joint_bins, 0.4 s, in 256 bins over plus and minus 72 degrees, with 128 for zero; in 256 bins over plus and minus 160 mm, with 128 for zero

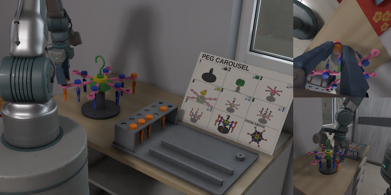R joints -27 33 114 -5 25 107, 506 228 167, 14 3 -99, 96 25 14, 25. Torso joints 243. Base. Camera -744 -704 835, 82 37 -44, 43 -90 3

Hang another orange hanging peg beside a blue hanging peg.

128 130 128 128 126 128 66 128 128 128 128
